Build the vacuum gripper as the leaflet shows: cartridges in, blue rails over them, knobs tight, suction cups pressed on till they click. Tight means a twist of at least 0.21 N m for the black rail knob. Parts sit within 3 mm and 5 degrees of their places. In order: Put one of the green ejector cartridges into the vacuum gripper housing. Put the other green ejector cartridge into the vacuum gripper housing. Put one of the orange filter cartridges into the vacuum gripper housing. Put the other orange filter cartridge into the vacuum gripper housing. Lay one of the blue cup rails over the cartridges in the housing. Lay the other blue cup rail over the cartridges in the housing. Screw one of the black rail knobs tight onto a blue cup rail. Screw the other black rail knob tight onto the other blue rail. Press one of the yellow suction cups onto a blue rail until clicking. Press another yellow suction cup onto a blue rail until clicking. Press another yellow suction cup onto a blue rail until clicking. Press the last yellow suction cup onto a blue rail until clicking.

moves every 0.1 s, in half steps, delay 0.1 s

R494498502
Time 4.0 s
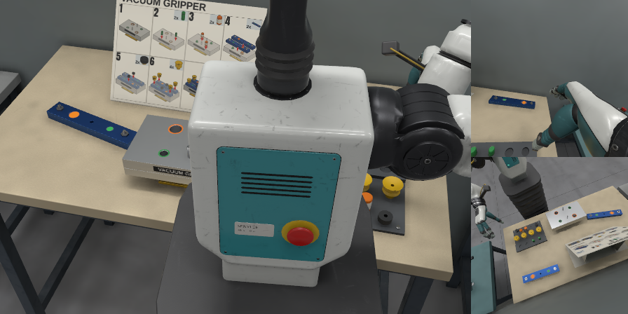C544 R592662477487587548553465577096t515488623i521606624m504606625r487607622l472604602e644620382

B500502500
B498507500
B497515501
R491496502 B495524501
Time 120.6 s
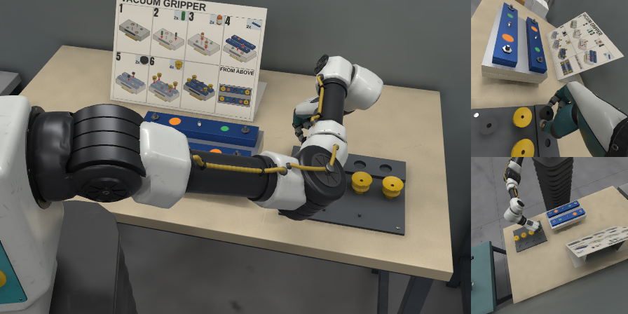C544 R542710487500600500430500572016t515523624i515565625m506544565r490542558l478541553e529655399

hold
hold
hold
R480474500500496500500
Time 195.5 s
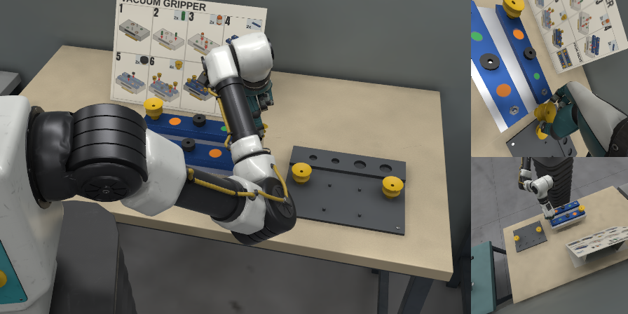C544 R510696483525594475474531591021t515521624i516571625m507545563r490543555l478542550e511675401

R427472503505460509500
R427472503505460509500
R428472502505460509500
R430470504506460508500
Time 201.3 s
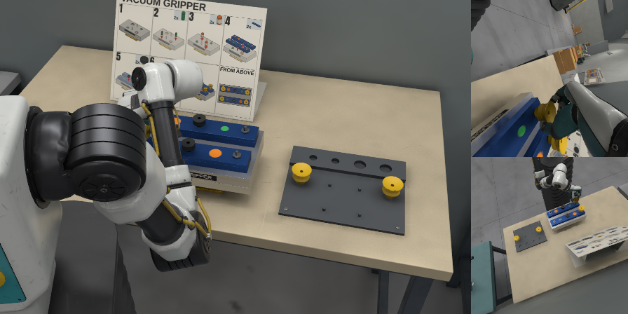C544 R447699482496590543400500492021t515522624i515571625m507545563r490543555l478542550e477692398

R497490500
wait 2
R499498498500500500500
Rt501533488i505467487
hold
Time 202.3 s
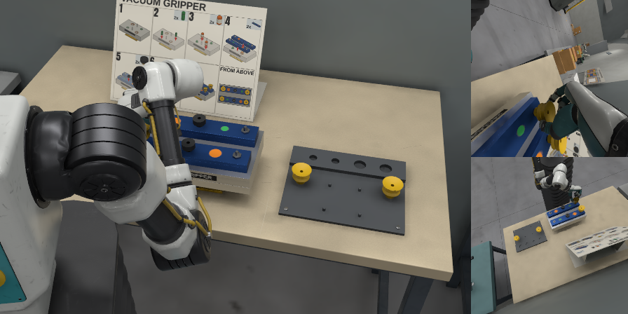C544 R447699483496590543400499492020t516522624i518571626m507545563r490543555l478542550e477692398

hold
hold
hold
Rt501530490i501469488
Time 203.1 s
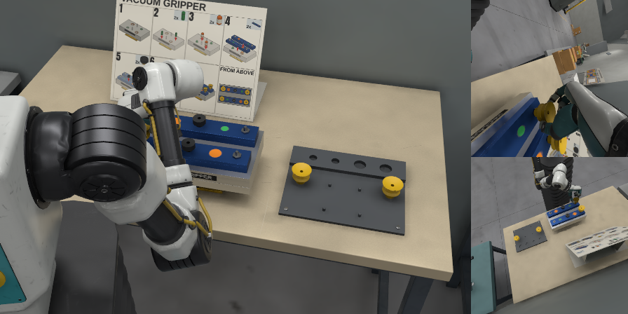C544 R447698482495590544400499491024t516520624i518573626m507545563r490543555l478542550e477692398

Rt499488500i500511500m500499504r500499502l500499501
Rt499490500i498511500m500499507r500498506l501498505
Rt500494501i498506500m500499507r500499504l501499504
Rt500499500i498501499m500500506r501497504l500500504
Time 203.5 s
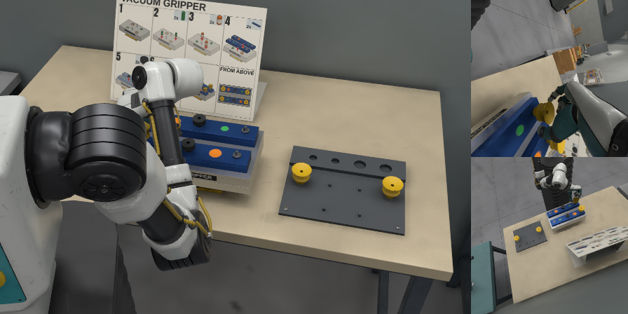C544 R447698482496590544400499491039t515510624i517584626m507543570r490542560l478540554e477692398

Rt500501500m500500504r501498504l500499504
Rl501499504
R499496498i499500500r500500502
Rm500500501r499500502
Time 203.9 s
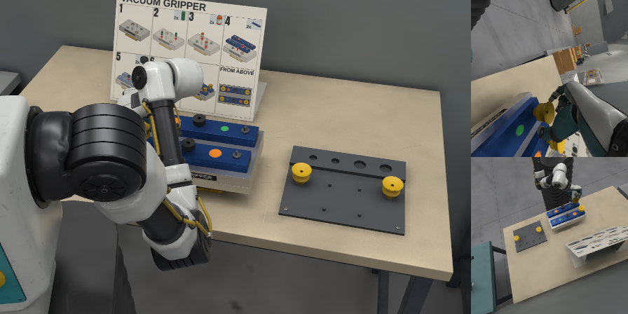C544 R447698482496590544400499491038t515511624i515583625m507543573r491539564l479539559e477692398

R499480498l500500501
R499458498r500501501
R516444501r500501501
R544448504
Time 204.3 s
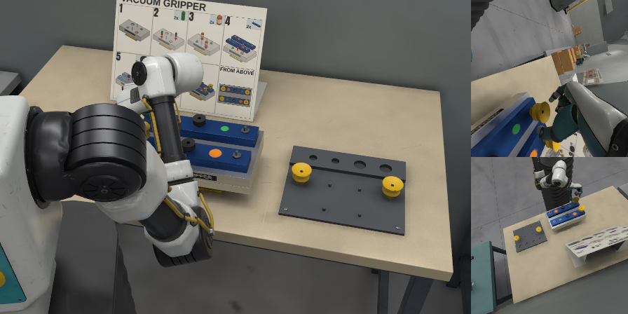C544 R449691482496590544400500491038t515511624i515583625m507543574r490540566l479539560e480691401

R576466507
R596486510
R590506509500502500500
R565518506
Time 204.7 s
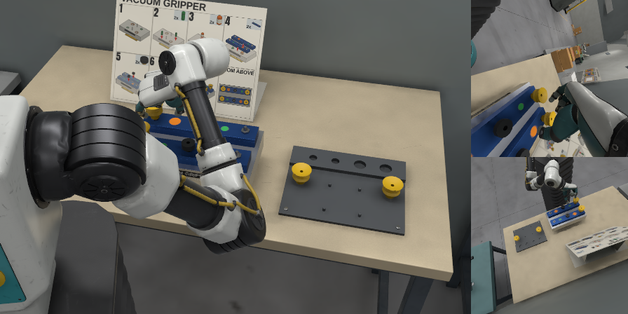C544 R465689484496590544400500492038t515511624i515583625m507543574r490540566l479539560e506679400

R532516503500500500500
R510508500
hold
hold
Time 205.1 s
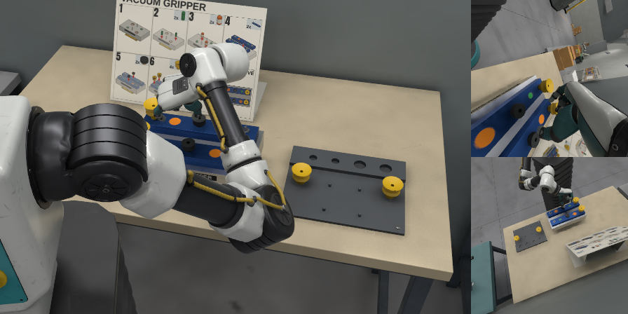C544 R469691485496590544400500492038t515511624i515583625m507543574r490540566l479539560e511677397

hold
R500498500
hold
B501498493
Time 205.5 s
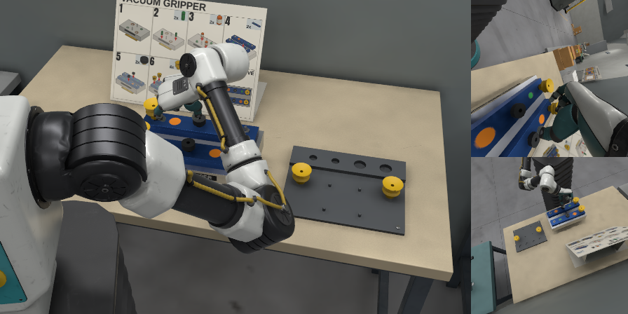C544 R470691485496590544400500492038t515511624i515583625m507543574r490540566l479539560e511677397

B503493477
B506488459
B507485450
B507485452
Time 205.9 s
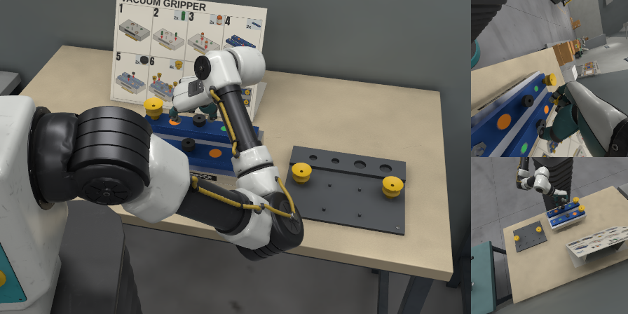C544 R485691481501590544400500501038t515511624i515583625m507543574r490540566l479539560e518676390

B505489464
hold
hold
hold
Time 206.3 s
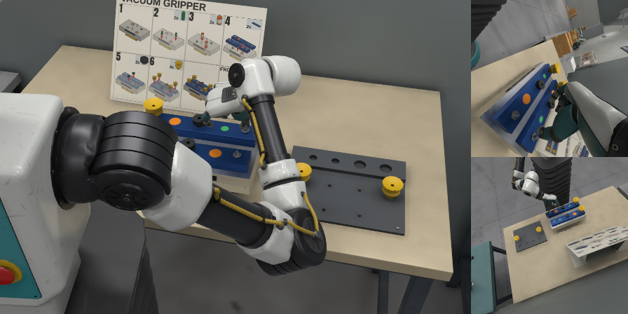C544 R495691478503590544400499508038t515511624i515583625m507543574r490540566l479539560e521677386

hold
hold
hold
hold
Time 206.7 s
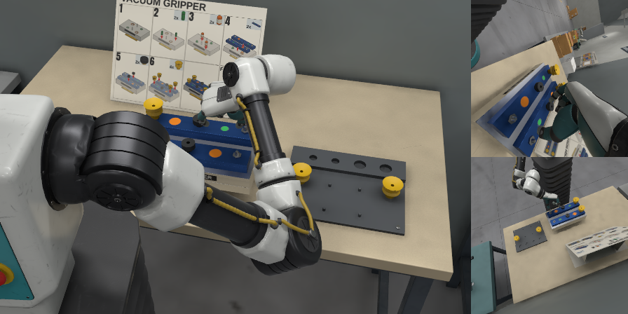C544 R495691478503590544400500508038t515511624i515583625m507543574r490540566l479539560e522677386

hold
hold
hold
hold
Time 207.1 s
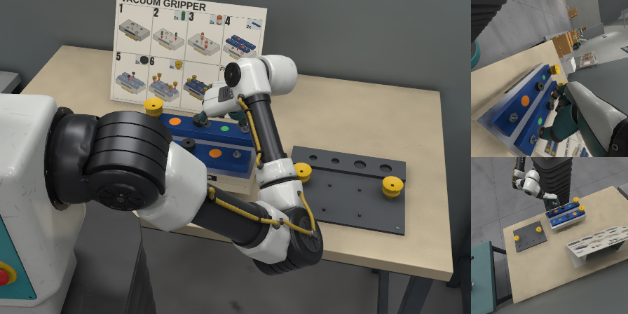C544 R495691478503590544400500508038t515511624i515583625m507543574r490540566l479539560e522677386

R522504499t500498500i500502500
R546514497
R575526496
R589534495
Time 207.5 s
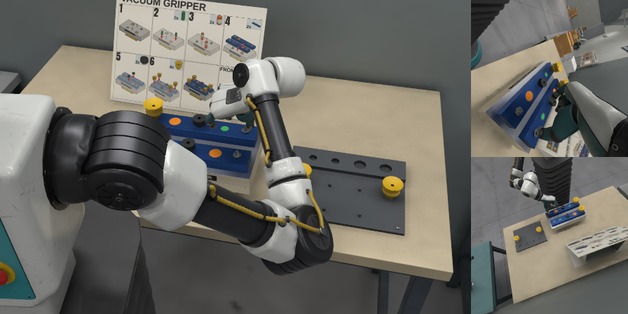C544 R502694478503590544400500508040t515509624i515585625m507543574r490540566l479539560e528672382

R598538496500502500500
R598542496
R596544497
R595550495499500498500
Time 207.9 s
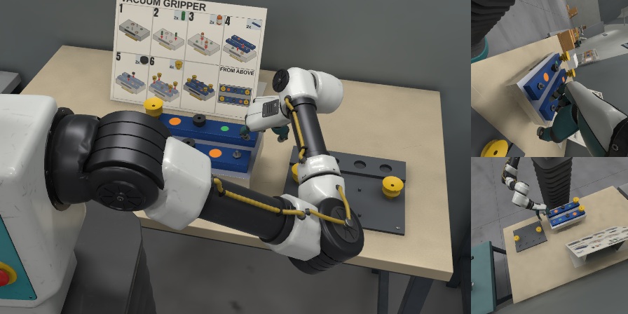C544 R522703477503590544400499508040t515509624i515585625m507543574r490540566l479539560e535664379

R590556496
R580560496
R558558496
R533550497
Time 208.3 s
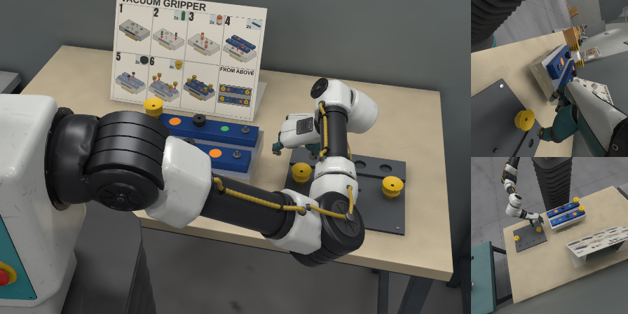C544 R538714477503590543400500508040t515509624i515585625m507543574r490540566l479539560e534664383

R512532499499502498500
R504516499
R499502498
hold
